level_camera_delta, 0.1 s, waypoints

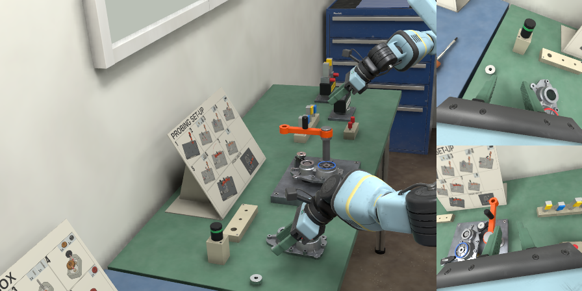R 328 676 1816, -72 67 18, 24 0 97, 33. L 88 816 1204, -67 72 19, 26 0 97, 52. Base. Camera 902, -3 41 91, 100 8 0

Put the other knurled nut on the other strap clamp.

R500500501500499500500 L476510465499487500500 B501500500
